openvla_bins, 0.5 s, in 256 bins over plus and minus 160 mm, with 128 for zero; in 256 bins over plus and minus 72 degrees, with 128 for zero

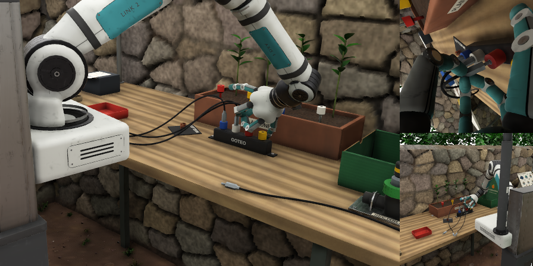R 129 -48 1326, -51 29 81, -63 52 -58, 6, tips 0 -12 133, 89 -29 145, 4 12 133, -7 6 131, -89 -29 145. Base. Camera 476, 4 -94 -33

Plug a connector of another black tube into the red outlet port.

138 131 125 126 131 121 0 128 128 128 128 128 128 128 128 128 128 128 128 128 128 128 128 128 128
